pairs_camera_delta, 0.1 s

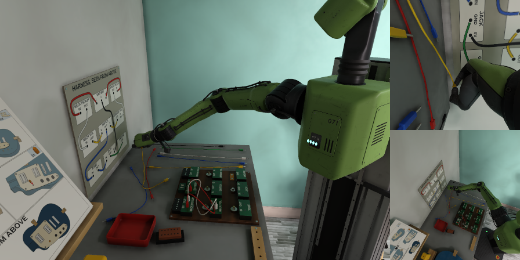R -277 87 1280, -28 32 90, -95 2 -31, 0, tips 17 35 106, 19 55 108, 7 44 67, -10 41 59. Base. Camera 1412, -2 -92 -38

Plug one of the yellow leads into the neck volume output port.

position x=+1 y=-1 z=+1 thumb thumb_x=+0 thumb_y=+2 thumb_z=-1 index index_x=+1 index_y=-3 index_z=-2 middle middle_x=+0 middle_y=+0 middle_z=+0 ring ring_x=+0 ring_y=+0 ring_z=+0 | base forward=+0 left=+0 turn_left=+0.0
